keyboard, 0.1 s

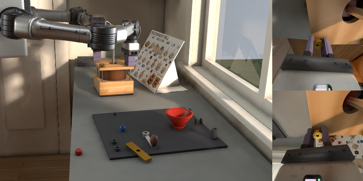R -23 400 1736, 0 100 0, -42 0 91, 25. L -192 399 1831, 0 100 0, 7 0 -100, 25. Base. Camera 563, 1 30 95, 100 -2 0

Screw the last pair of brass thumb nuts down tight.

R> e11 x25 L> e11 x25
